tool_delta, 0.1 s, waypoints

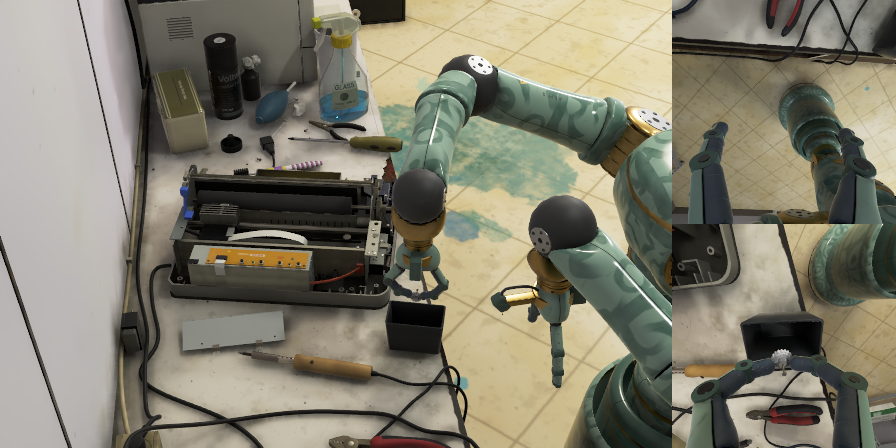R 76 882 921, 0 100 0, 99 0 -16, 10, tips 0 -12 84, 0 9 86. L 205 790 742, 0 100 0, -11 0 99, 83, tips 0 50 96, 0 -49 97. Camera 1716, -2 63 78, 100 4 0

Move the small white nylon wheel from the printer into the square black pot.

R500500500500500500490t500504498i500493497 L500501500500500500500
